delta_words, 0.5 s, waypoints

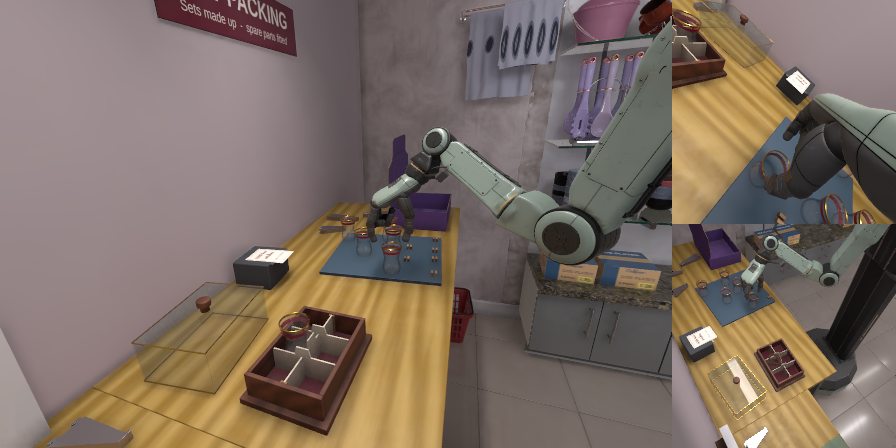R 124 315 783, -1 100 -1, -99 -1 11, 42, tips 19 14 149, 20 98 150, 8 53 89, -13 48 79. Camera 441, -2 33 94, 100 6 0

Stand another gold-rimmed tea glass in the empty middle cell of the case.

R right 7 down 1 away 9 cw 1 tipright 1 close 1t500499500i500500500m500500500r500500500
